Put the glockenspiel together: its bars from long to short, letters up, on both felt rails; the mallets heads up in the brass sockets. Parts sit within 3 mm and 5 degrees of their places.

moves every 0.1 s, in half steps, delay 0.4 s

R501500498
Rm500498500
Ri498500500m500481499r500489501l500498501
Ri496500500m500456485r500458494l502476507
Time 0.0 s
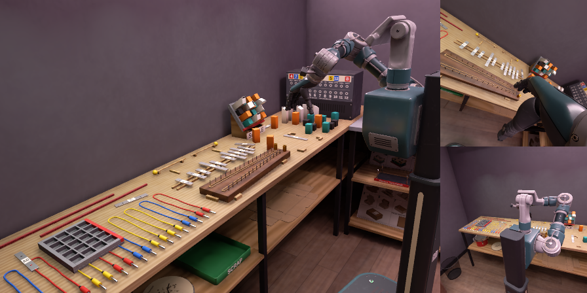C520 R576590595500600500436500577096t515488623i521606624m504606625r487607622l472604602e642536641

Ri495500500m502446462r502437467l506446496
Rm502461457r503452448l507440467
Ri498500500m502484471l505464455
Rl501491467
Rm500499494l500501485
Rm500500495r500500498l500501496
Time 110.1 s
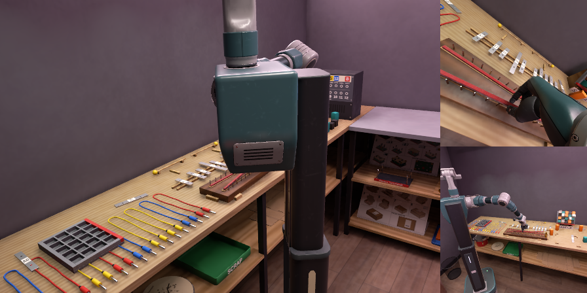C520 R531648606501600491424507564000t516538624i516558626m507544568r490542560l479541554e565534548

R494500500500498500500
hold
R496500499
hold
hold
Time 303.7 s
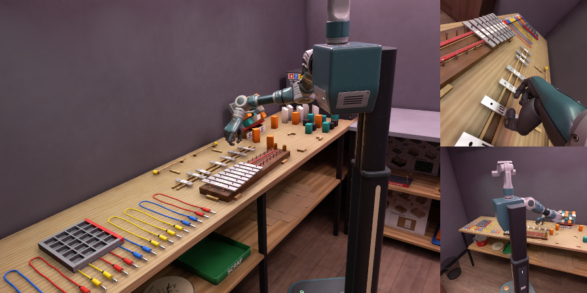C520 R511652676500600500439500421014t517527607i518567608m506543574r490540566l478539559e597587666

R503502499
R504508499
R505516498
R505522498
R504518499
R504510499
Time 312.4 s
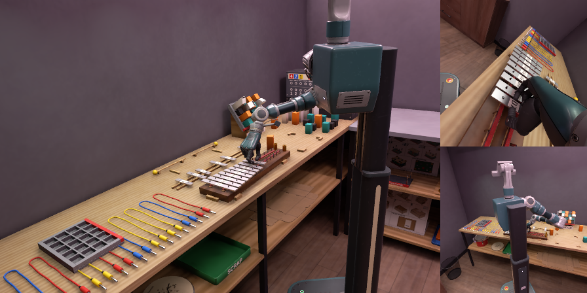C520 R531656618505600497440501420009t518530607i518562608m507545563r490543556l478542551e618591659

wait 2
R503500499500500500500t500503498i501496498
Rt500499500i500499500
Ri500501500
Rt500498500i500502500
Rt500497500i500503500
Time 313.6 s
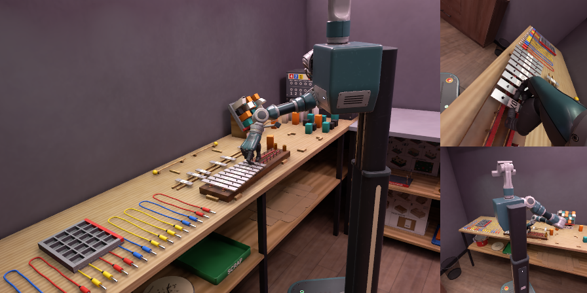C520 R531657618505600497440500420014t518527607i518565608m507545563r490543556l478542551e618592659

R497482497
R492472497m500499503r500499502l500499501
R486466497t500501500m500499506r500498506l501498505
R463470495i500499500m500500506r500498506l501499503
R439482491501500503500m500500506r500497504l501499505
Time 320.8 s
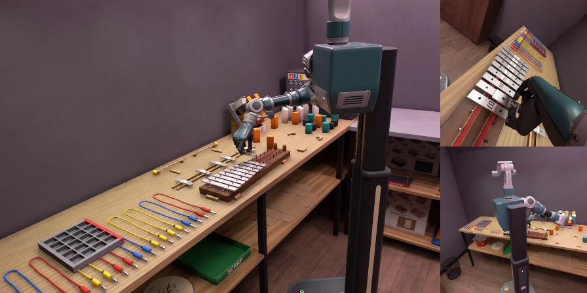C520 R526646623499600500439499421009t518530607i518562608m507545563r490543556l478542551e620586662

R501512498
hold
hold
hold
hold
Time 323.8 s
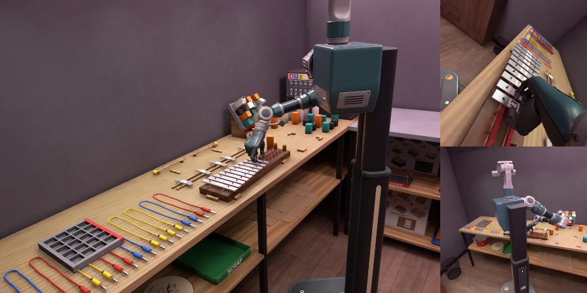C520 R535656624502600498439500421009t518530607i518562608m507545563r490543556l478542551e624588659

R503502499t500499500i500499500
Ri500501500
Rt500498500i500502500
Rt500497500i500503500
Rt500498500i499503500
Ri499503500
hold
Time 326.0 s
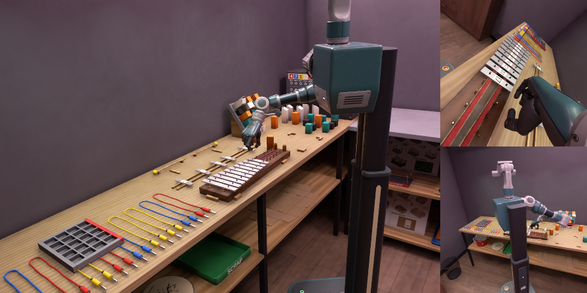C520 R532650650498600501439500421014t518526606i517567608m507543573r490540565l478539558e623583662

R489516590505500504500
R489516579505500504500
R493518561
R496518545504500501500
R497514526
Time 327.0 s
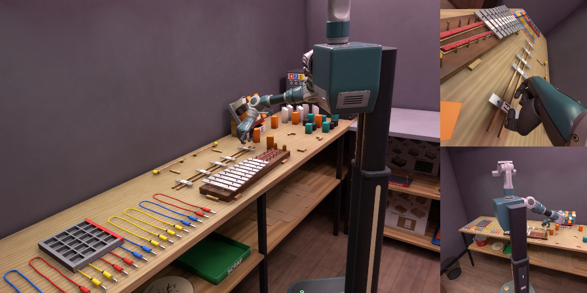C520 R526657691491599507439500421014t518526606i517567608m507543574r490540566l479539559e607586665

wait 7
R503504497
R503510497
R501518498499502502500
R501524498
R501524498
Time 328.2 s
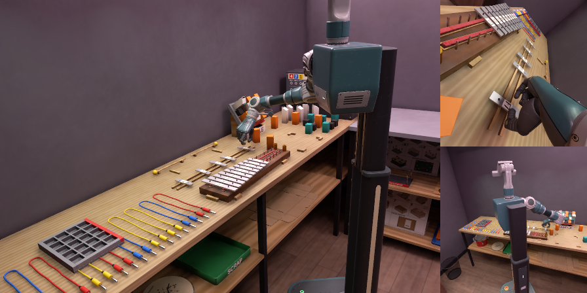C520 R526658692491599508439501421014t518526606i517567608m507543574r490540566l479539559e607587665

R501518498e485504499
R501512498
hold
R503502497
hold
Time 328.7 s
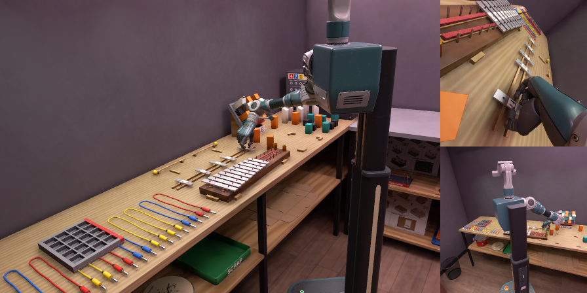C520 R526664692490599508438500422014t518526606i517567608m507543574r490540566l479539559e605589664

hold
R501498498
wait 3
R501498496t500505500i501495500
hold
Ri501495500
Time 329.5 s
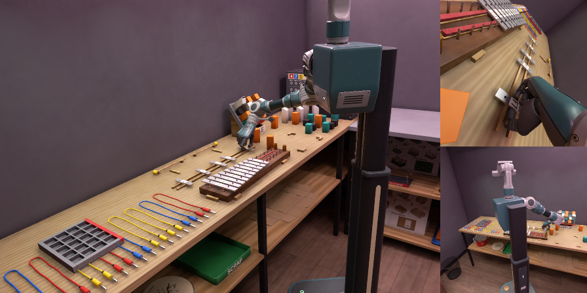C520 R526665692490599508438500422014t518526606i517567608m507543574r490540566l479539559e605589664

Rt500501500
Rt500500499i500498499r500500499
Rt500503498i500495497m500500497r500500497l500500498
R501498498t501506497i501494496
R501490498i501494497m500500497r500500497l501500497
R501480496t500507497i501492497m500500497r500500497
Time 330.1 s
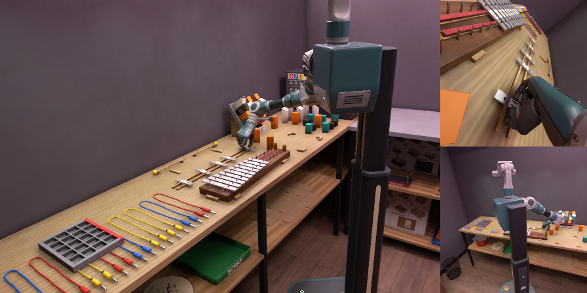C520 R526665692490599508438500422009t517529606i518562608m507543574r490540566l479539559e605589664

R504464489m500500497l501501498
R506450477m500500497r500500497l500500498
R514446450
R519450424m500500497r500501497l500500498
R524458403
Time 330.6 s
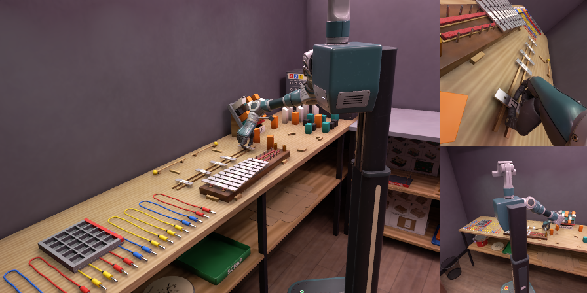C520 R526661691490599508438500422008t518530607i518563608m507544569r490540562l479540556e607588664

R526464392m500500497r500501498l500501498e563488484
R527470389e557490482
R525474388m500501498r500501498e552492480
R526480386l500501499e546496478
R526486386e539498480
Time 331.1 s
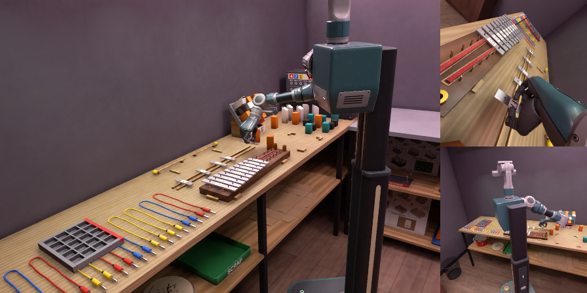C520 R531650671490599508438500422008t518530607i518563608m507544565r490541558l478540553e623583662

R525494394
R521502406
R516512427
R511520446
R506520470498498499500
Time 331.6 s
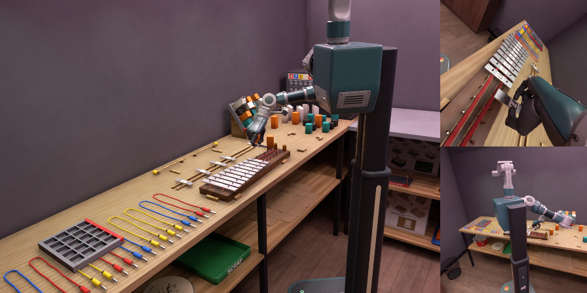C520 R538645643490599508438500422009t518530607i518563608m507545563r490542556l478541551e635582657

R502516488
R501510498
R501506498
hold
R499500497
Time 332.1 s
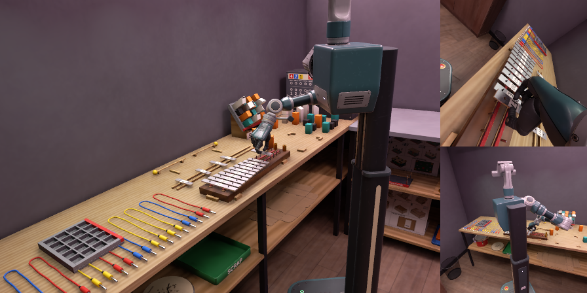C520 R540649631490599507439500421009t518530607i518563608m507545563r490542556l478541551e637584654

hold
hold
hold
hold
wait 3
R498500499
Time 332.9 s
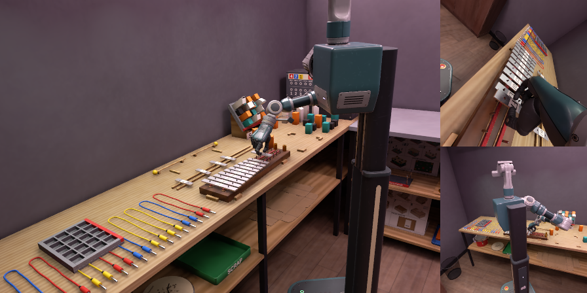C520 R540650631490599507439500421009t518530607i518563608m507545563r490542556l478541551e637584654

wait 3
R501502496498502499500
R501506496497502497500
R499514496
R499520497499500497500
R501522498499500497500
R501520498
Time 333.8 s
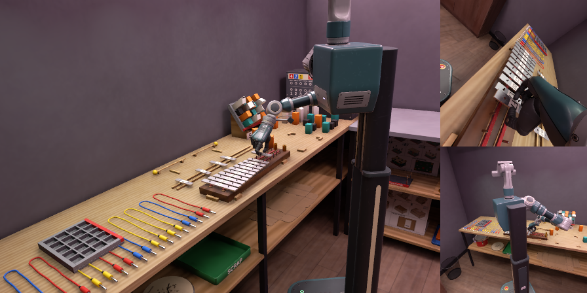C520 R541651631491599506438499422009t518530607i518563608m507545563r490542556l478541551e636585654

R499514497
R499508497
hold
R501500498
R501500498
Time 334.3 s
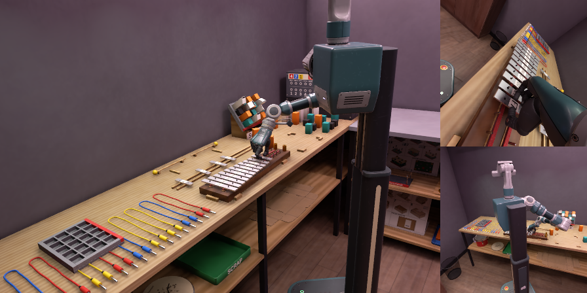C520 R540656631493600505438500422009t518530607i518563608m507545563r490542556l478541551e635587654

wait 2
Rt500503498i501496498
R500498500t500500499i500499500
Rt500499500i500501500
Rt500498500i500502500
R501500498t500497501i500503500
Rt500498500m500499505r500499504l500499501
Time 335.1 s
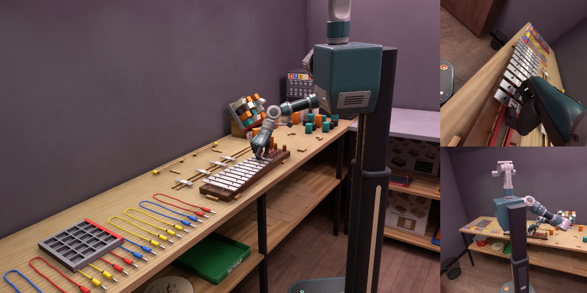C520 R540656631493600505438499422009t518530607i518563609m507545563r490542556l478541551e635587654

hold
Rr500499504l500500501
Ri500501499l501500502
R501498498t500499500i500502499
R499492496
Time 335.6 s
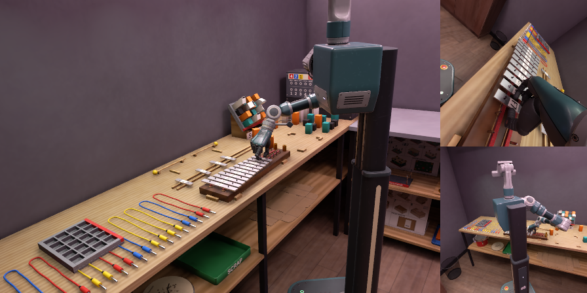C520 R541656631493600505438500422013t518527607i518566609m507543567r490541559l478541552e635587654

R498482495m500500501r500500501l500500502
R494470498m500500504r500500502l500499504
R482466502m500500505
R459474509499500497500r500500502l501499503
R435486515i500499500m499500502r500500502l500500502
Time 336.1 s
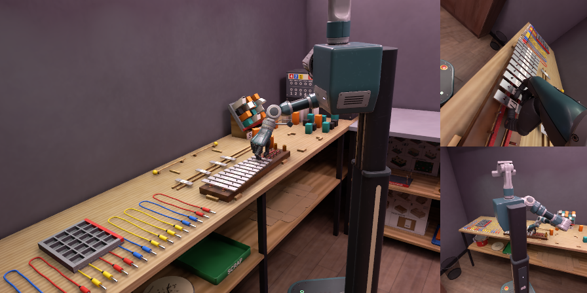C520 R540655631493600505438499422015t518526606i518568608m507544568r490541561l478541554e635586654

R417496519497500497500t500501500r500500502
R405502521497500497500m500500501r500500502l500500501
R398506523497500497500
R398510525497498497500
R400512524497498497500
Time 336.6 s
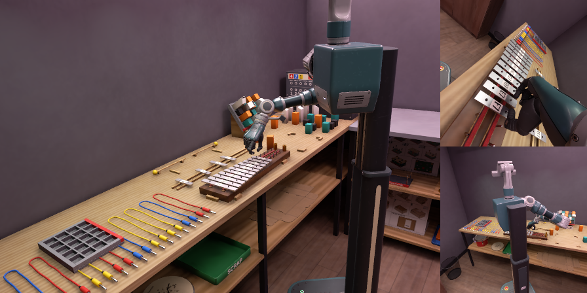C520 R528649634495600504438500422014t518526606i518567608m506543573r490540565l478539559e623587660

R405514521499500497500
R415516518499500497500
R429518515
R445518510498500499500
R464518506
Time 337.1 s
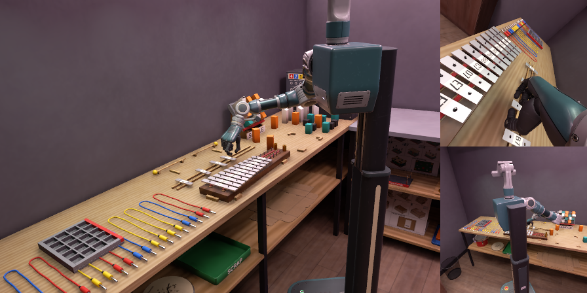C520 R502653641499600501438500421013t518527606i518567608m506543574r490540566l478539560e596591663

R480514503
R493510502
hold
hold
hold
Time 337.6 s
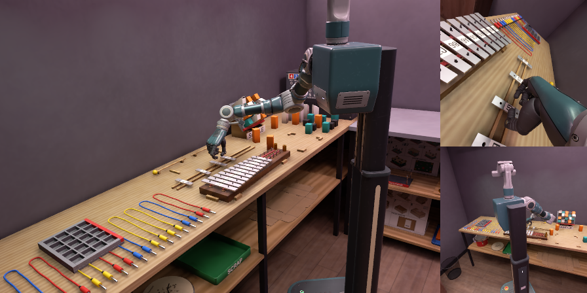C520 R489658644500600500438500421013t518527606i518567608m506543574r490540566l478539560e582596658

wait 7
R503498499
hold
hold
R504504499
R504510501
R504518501
R502524501
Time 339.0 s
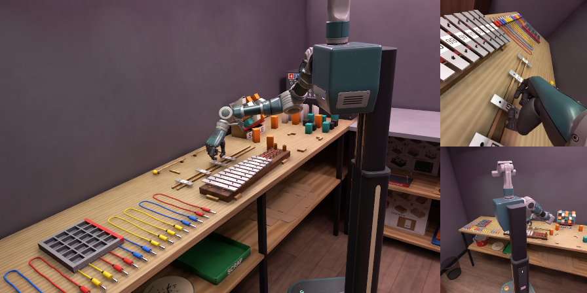C520 R489658644500600500438500421013t518527606i518567608m506543574r490540566l478539560e581597658

R502524501
R502518501
R503512499
hold
R501502498
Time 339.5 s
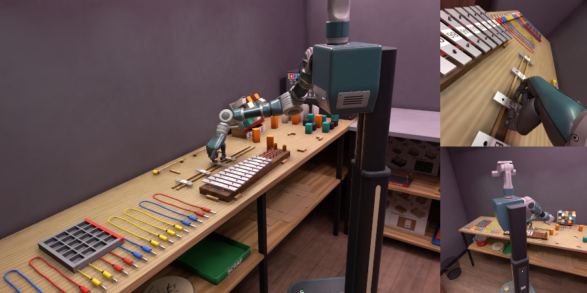C520 R489663645500600500438500421013t518527606i518567608m506543574r490540566l478539560e581598656

hold
hold
hold
hold
Rt500504500i500495500
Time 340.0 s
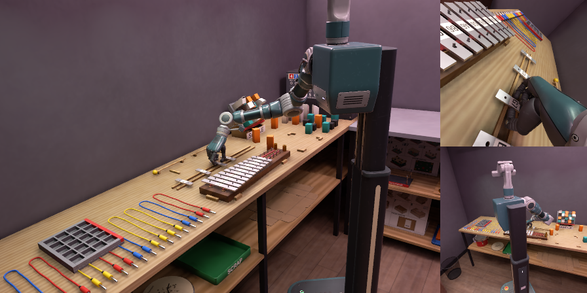C520 R489665645500600500438500421013t518527606i518567608m506543574r490540566l478539560e580599655

R501496496
Rt500504500i501495500
Rt500501500i501495500
Rt500500499i501498499
Rt500503497i500496497m500500497r500500497l501500498
Rt500507496i500494496
R503492499t500506497i501494497m500500497r500500497l501500497
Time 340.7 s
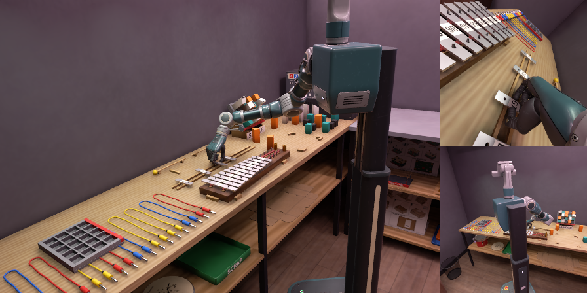C520 R489665645500600500438500421009t518530607i518562609m506543574r490540566l478539560e580599655

R504484499t500507497i501492496m500500497r500500497
R506466500m500500497l500500498
R516452497m500500497r500500497l500500498
R541446493
R567448490m500500497r500500497l500501498
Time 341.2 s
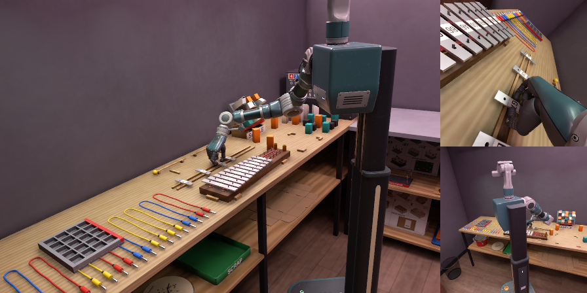C520 R489664645500600500438500421008t518530607i518563608m507543570r490540562l479539556e581599656

R591454488
R603460486m500500497r499501498l500501498
R608468484
R610474484
R612482483499500497500m500501499r500501499l500501499
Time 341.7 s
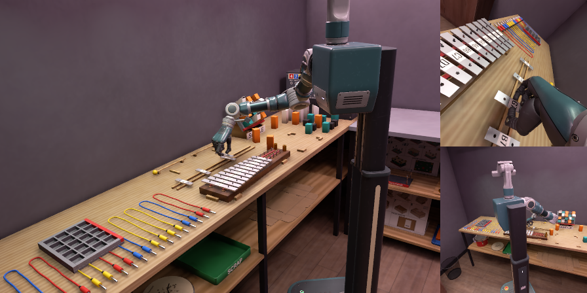C520 R502652644500600500438500421008t518530607i518563608m507544565r491540558l479540553e595591664

R610488484
R603496486
R589504488r500502499l500500499
R570512489
R548520492e541514464
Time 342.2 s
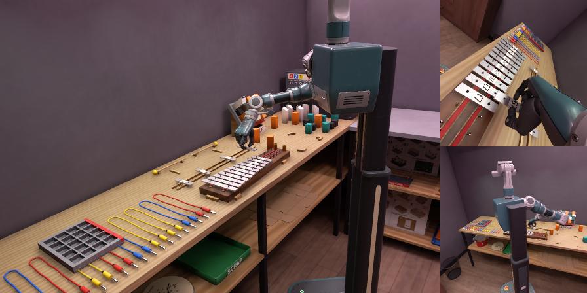C520 R530645639500600500438499421009t518530607i518563608m507544563r490542557l478542552e622582663

R525522494e520528467
R508518496e506528477
R499510497501498498500e496516492
R499504497
R499502497
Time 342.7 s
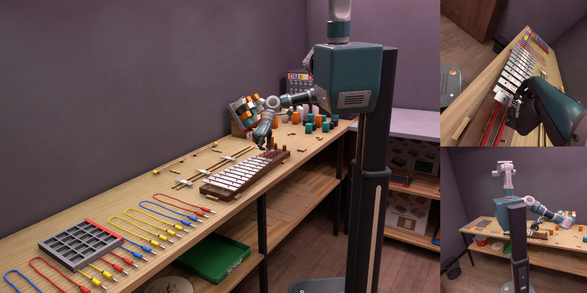C520 R546648637500600499438499421009t518530607i518563608m507545563r490543556l478542551e638584654

hold
hold
hold
hold
hold
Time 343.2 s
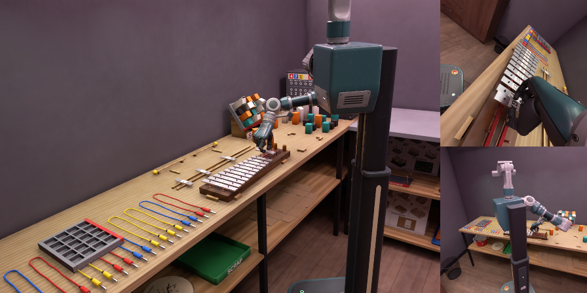C520 R546650637501600500439500421009t518530607i518563608m507545563r490543556l478542551e637586653

hold
hold
hold
R499500497
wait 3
R499502497500502500500
R499504497499502497500
R499508497498502495500
R499510497496502494500
R499516497
R499520497
R499520497
R499516497
